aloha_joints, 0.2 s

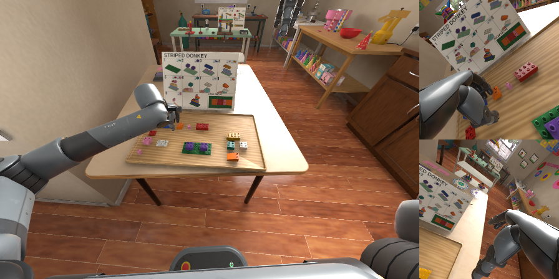R joints 109 65 -66 62 -102 95 -145, 644 -242 1152, 0 0 -100, 95 -30 0, 96, tips 17 -13 122, 29 106 123, 6 107 125, -18 107 121. L joints 53 57 -53 110 45 -72 57, 633 136 802, 1 -1 -100, -99 11 -1, 39, tips 17 -19 123, 26 -74 125, 6 -74 124, -13 -40 66. Torso joints 469. Base. Camera 130 -4 1224, 68 -3 -73, -5 -100 0
[0.928, 0.990, -0.928, 1.927, 0.791, -1.257, 1.000, 0.40, 0.017, -0.019, 0.123, 0.026, -0.074, 0.125, 0.006, -0.074, 0.124, -0.013, -0.040, 0.066, 1.899, 1.141, -1.146, 1.081, -1.775, 1.653, -2.524, 1.00, 0.017, -0.013, 0.122, 0.029, 0.106, 0.123, 0.006, 0.107, 0.125, -0.018, 0.107, 0.121, 0.469, 0.000, 0.000, 0.000]

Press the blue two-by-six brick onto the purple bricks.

[0.940, 1.018, -0.905, 1.804, 0.861, -1.185, 0.879, 0.40, 0.017, -0.019, 0.123, 0.026, -0.073, 0.125, 0.006, -0.073, 0.124, -0.013, -0.040, 0.067, 1.898, 1.141, -1.146, 1.082, -1.775, 1.652, -2.524, 1.00, 0.017, -0.013, 0.122, 0.029, 0.106, 0.124, 0.006, 0.107, 0.125, -0.018, 0.107, 0.121, 0.469, 0.000, 0.000, 0.000]
